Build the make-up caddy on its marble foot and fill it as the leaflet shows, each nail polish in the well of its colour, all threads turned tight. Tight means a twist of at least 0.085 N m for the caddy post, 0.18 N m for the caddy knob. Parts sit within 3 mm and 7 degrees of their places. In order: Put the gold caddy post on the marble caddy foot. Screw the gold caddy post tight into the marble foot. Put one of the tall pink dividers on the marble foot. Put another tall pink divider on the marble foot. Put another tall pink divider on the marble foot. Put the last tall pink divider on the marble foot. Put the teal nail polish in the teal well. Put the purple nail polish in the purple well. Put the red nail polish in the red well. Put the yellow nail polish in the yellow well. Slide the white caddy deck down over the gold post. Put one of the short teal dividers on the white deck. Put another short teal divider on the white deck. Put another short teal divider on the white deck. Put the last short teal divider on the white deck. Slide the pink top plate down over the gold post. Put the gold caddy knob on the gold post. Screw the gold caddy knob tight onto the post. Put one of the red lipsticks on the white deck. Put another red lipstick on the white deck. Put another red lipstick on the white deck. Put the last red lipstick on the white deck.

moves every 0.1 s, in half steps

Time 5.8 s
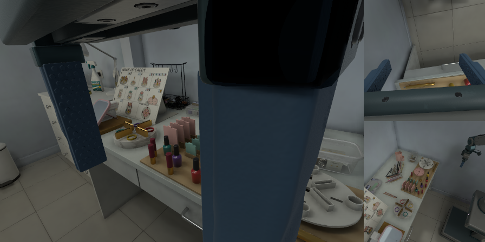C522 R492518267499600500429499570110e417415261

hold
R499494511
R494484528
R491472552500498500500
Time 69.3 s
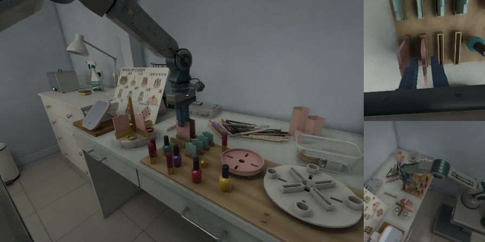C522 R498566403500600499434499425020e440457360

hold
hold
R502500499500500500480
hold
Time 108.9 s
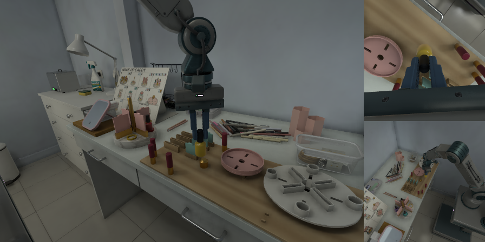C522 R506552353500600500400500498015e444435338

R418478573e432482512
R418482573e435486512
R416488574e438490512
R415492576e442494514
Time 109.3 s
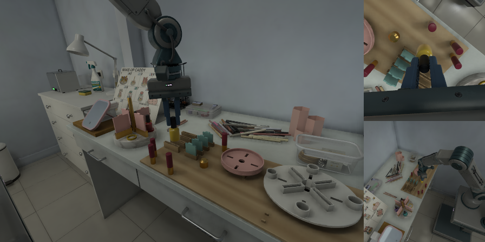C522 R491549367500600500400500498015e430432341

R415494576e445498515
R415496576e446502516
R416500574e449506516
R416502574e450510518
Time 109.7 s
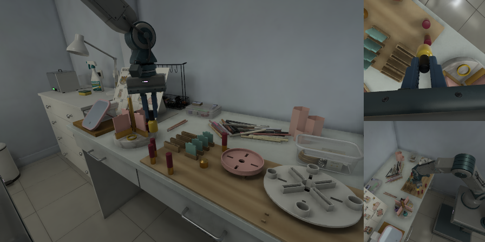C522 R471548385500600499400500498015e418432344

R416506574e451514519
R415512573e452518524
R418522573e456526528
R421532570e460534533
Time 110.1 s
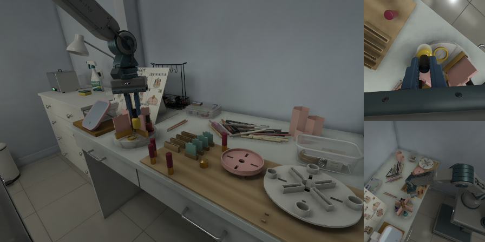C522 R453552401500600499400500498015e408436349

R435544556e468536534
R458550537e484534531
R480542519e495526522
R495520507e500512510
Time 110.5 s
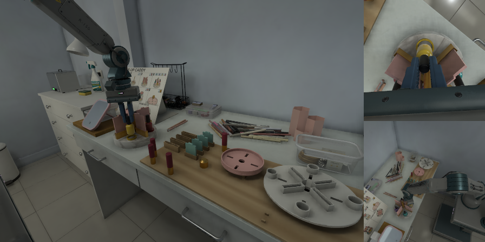C522 R445561408500600499400500498015e404444356

hold
hold
hold
R499510498
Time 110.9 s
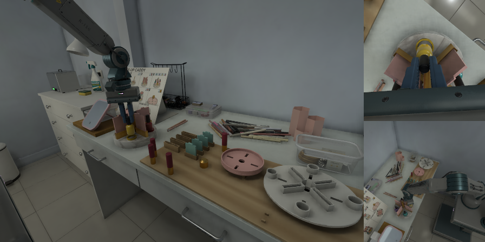C522 R445561408500600499400500498015e404444356

R497520497503500500500
R500524497
R502520499
R500514500
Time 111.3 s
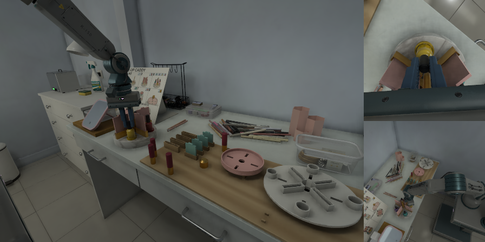C522 R445566407500600501400500498015e405446357

hold
hold
R502500499500500500519
hold
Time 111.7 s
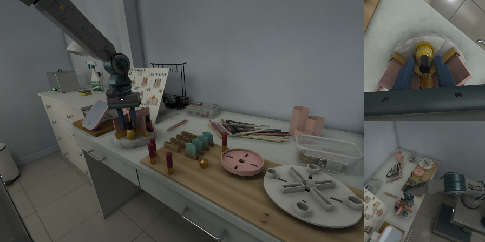C522 R445566407500600500400500498034e405446358

hold
hold
R500496500
R500480500
R502462499
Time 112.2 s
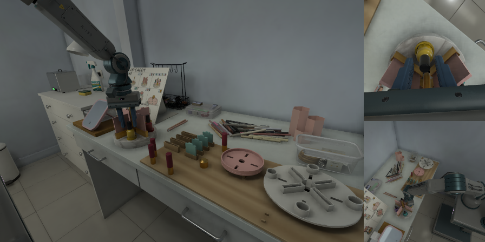C522 R445565407500600500400500498034e405445357

R512444493500502500500
R529434481500504500500e501466470
R554440465500508500500e514468470
R574454452498514501500e530474473
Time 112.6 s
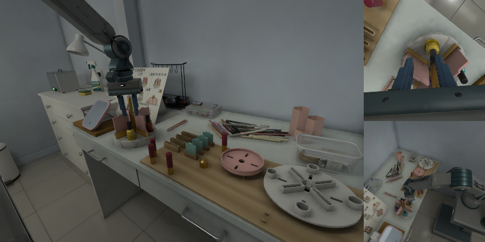C522 R451552403500600501400500501034e406438351

R589470445498516501500e540480480
R592482442500516500500
R592492442500516500500
R594498441499516498500
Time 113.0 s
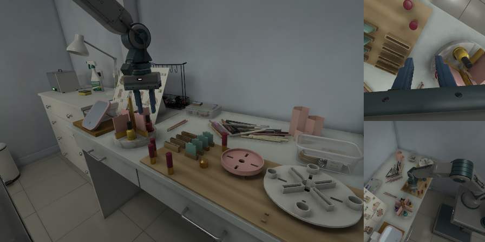C522 R470547391500600501401500513034e416435347

R594504441499516498500
R593506439500516500500e551510502
R591510441500516500500
R592512442500514500500
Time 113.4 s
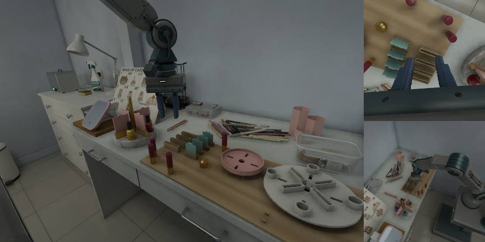C522 R490549379500600500403500525034e427437347

R592512442500514500500
R594514441500516500500
R592516442499516498500e561528502
R591516441499516498500e562532500
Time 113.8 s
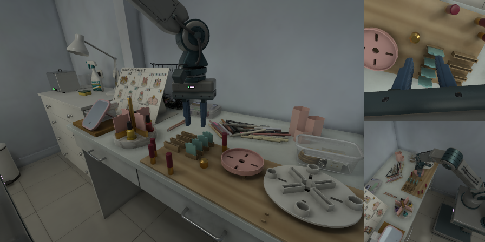C522 R509552366500600500407500535034e441441347

R591516441500516500500e566532495
R591516441500516500500e569534490
R592518442500516500500e569538487
R591520443500516500500e571542486
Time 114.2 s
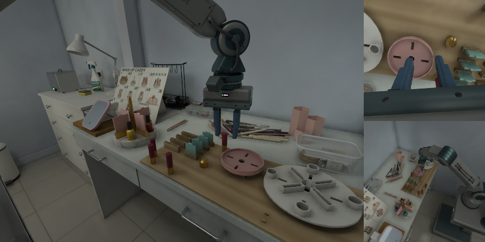C522 R529555354499600500411500546034e455449345

R589522442500516500500e570544481
R589522442500514497500e570548478
R591524443500514497500
R591526443500516500500
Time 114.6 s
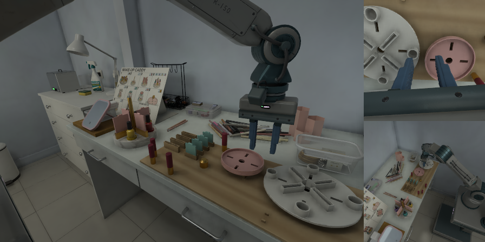C522 R548560342500600500417500556034e471459340

R588532443500516500500
R583536447502514499500
R562538459500510497500
R542536473500508497500
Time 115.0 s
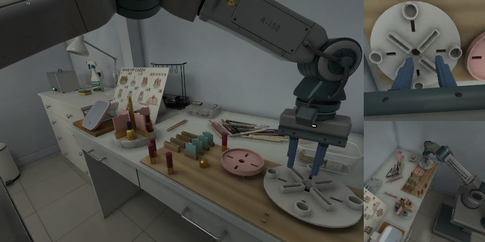C522 R565567330500600500423500564034e485472332

R520522489
hold
R498500501500500500500
hold
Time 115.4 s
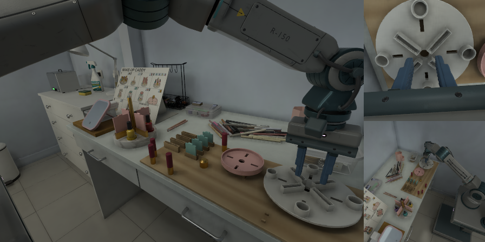C522 R567570329500600500424500565034e487475331

hold
R500500500500500500522
hold
hold
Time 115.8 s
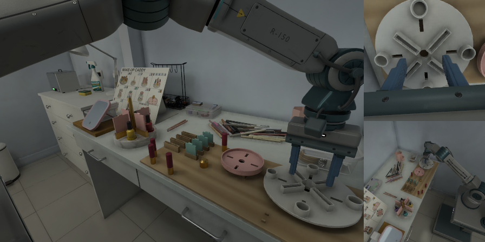C522 R567570329500600500424500565056e487476331

hold
R500502500
R500514500
R502528499
R502536499e505526506
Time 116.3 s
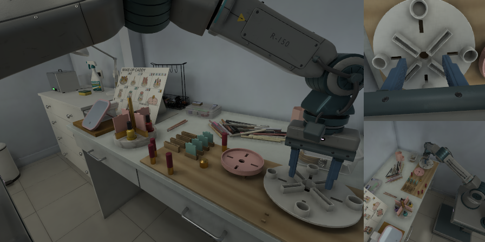C522 R567573329500600500424500565056e488477331

R503534500
R501520502
R500506500
hold
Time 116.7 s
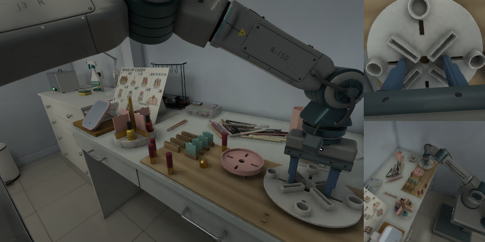C522 R568578329500600500424500565056e488481332

hold
R500500500500500500460
R500500500500500500460
R500500500500500500460
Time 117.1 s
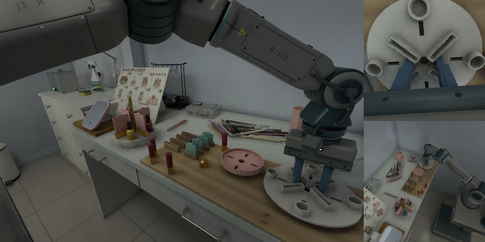C522 R568578329500600500424500565036e488481332

R500500500500500500490
R500496500500500500490
R498478501500500500490
R492456506
R469438523
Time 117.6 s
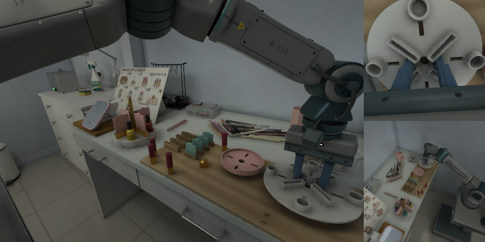C522 R567575329500600500424500565035e487478332

R445432540
R430436553
R422444559e429436543
R417452563500502500500e423442542
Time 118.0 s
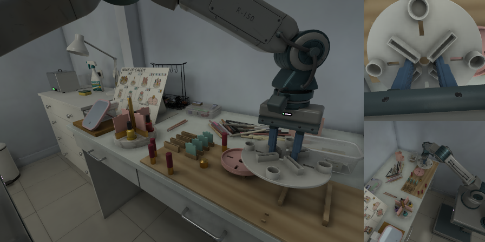C522 R553561340500600500424500565035e474463339

R414456566e424446537
R413460564e423450530
R414462566e425456525
R414464566e425460523
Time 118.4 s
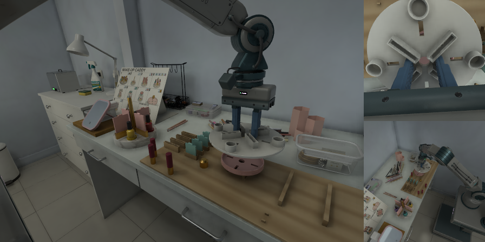C522 R535553354501600500425500566035e458452346

R413464567498502501500e424462518
R413466567e425466515
R413468567e425470513
R413468567501500502500e427472509
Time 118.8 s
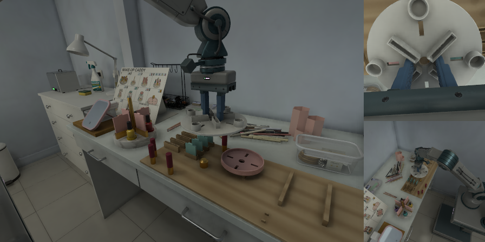C522 R517545368500600499426501567035e441445350

R413468567501502502500e428476507
R413470567
R411472565
R410472567500500500500
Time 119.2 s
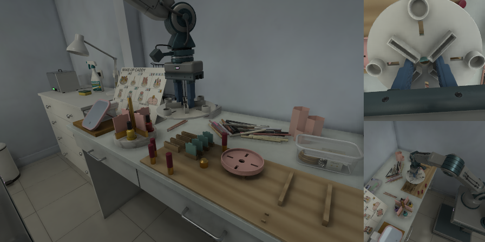C522 R498539382500600500426500568035e427440351

R411472568
R411474568500502500500e437496502
R413474567e440498503
R411474568e446500503
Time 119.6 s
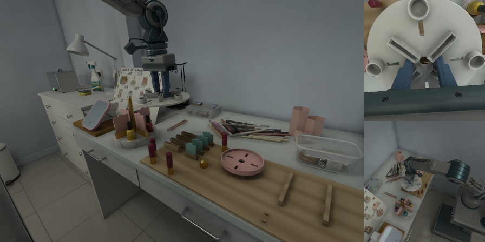C522 R479534397500600499427501568035e413438351

R411476568e449502504
R410480567501500502500e453506505
R410484567501502502500e455510506
R410488567e456516510
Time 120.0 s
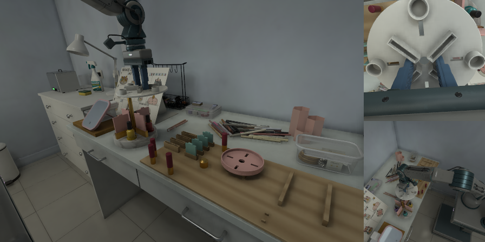C522 R463530409500600500427500569035e403439352

R414496566
R432510553
R454522535
R477518516
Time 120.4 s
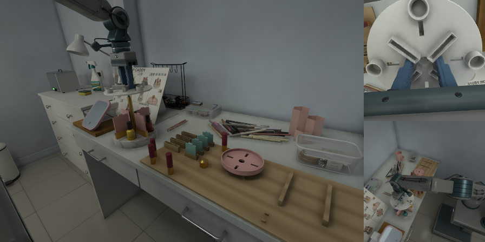C522 R446531422500600499428500569035e397444355

hold
hold
hold
hold
hold
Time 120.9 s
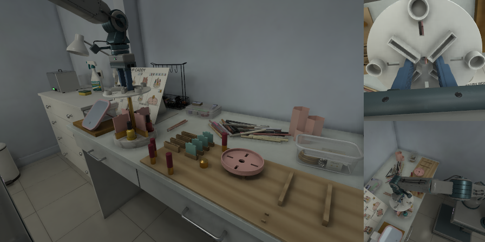C522 R445532423500600500428500569035e396444355

R503510500500502500500
R503522500499502498500
R501526502
R500522500
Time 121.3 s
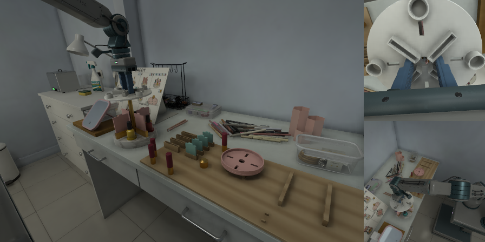C522 R445536423500600499428501570035e396446357

R502522499
R502524499
R500532500
R500540500
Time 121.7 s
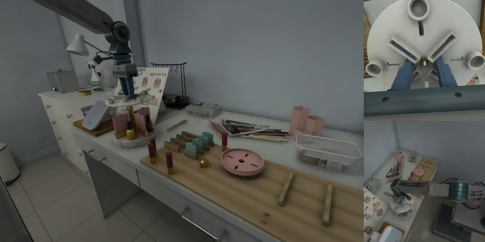C522 R445542423500600499428501570035e397448358

R500546500e497522515
R500546500e497522515
R500538500e497518513
R502530499
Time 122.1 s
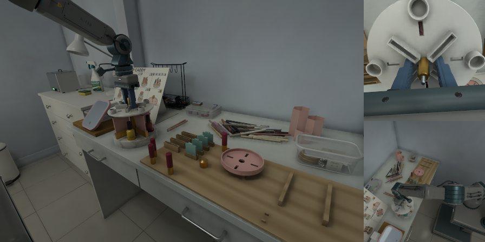C522 R445552423500600499428501570035e396453362

R502516499
hold
hold
R500502500500500500521
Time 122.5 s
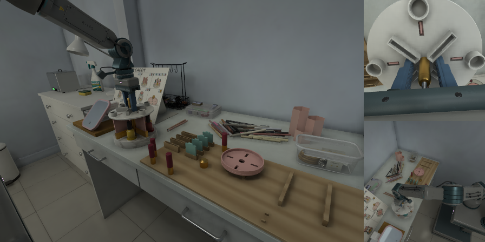C522 R445554423500600499428500570035e397454362

hold
hold
hold
R499496498
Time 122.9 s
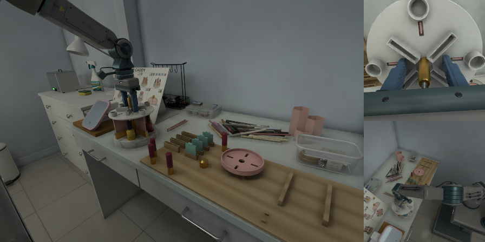C522 R445554423500600499428500570056e397454362

R499480498
R503460500502504499500
R519452505502522499500
R542458507500544500500
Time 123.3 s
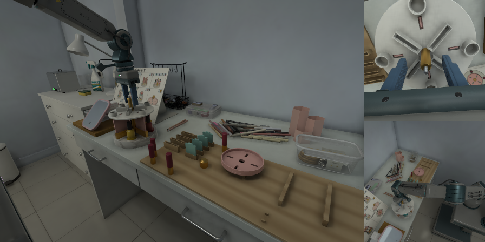C522 R448546423500600500436500577056e397451361

R571476496500572500500
R594492479500592500500e529524520
R601504459501596502500e531524519
R596514444500590500500
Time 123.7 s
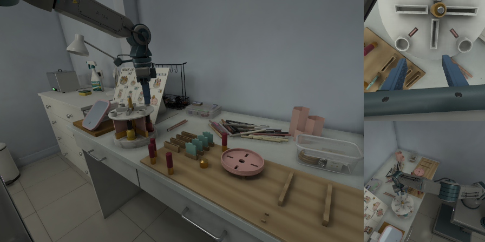C522 R467545418500600500495500600056e403455364

R589520432502582499500
R585524424502572499500
R579526420500562500500
R575528418500552500500e535510505
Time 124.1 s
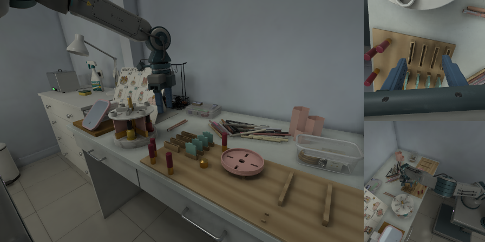C522 R482549404500600500541500591056e410457365

R569530414500542500500e535512505
R567534414500532500500
R564540414500524500500
R558548419500516500500
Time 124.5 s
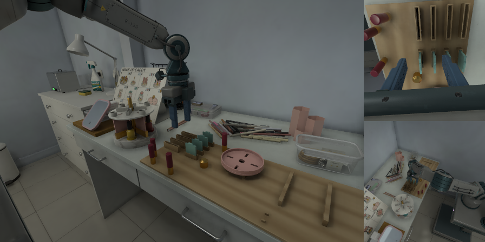C522 R498558384500600500564500577056e420459366

R543550439
R526546463e529524507
R512528483499500498500
R502510496
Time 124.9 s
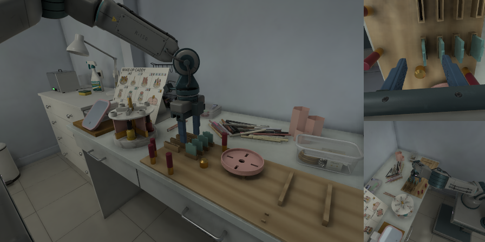C522 R503566377500600500565500576056e427463367

R500500500
hold
R500500500500500500462
hold
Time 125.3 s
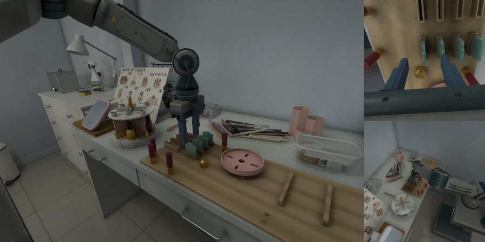C522 R503566376500600500565500576035e427463367

hold
hold
R500504500
R500522500
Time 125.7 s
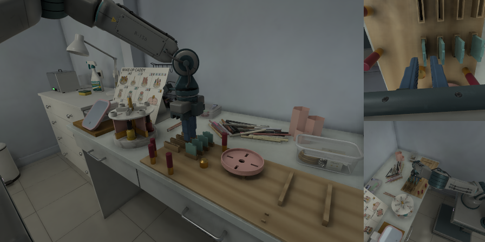C522 R503566377500600500565500576018e427463367

R502542499
R502550499
R500546500
R499530498
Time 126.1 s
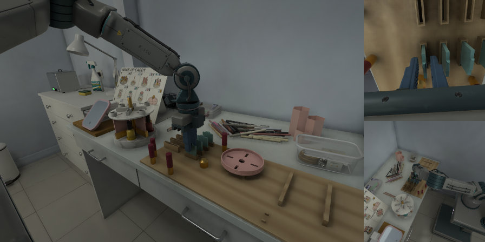C522 R503575376500600500565500576018e430468369

R500510500
hold
hold
R500500500501500502482
hold
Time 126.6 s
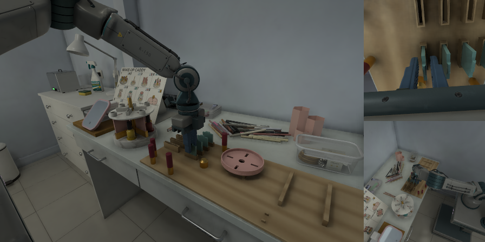C522 R503577376500600500565500576018e430468369

hold
hold
R500490500
R500472500
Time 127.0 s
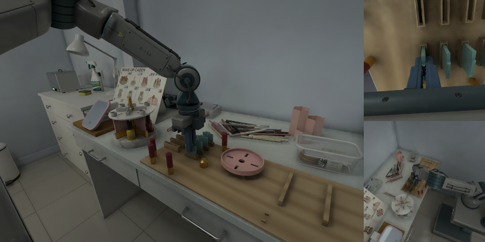C522 R503576376500600500565500576004e430468368

R497452500e481474492
R491436502e474466490
R477428506499494498500e460456486
R453422513499488498500e444446479
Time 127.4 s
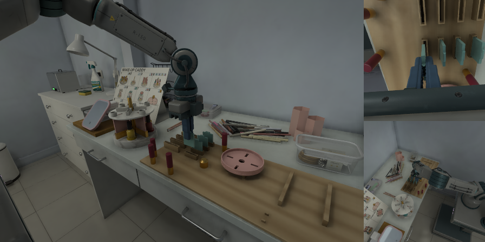C522 R502566377500600500565500576004e425460366

R430426519500484500500e430444475
R417436522500480500500e423448473
R411448524498478501500e425454471
R406456528498476501500e426460470
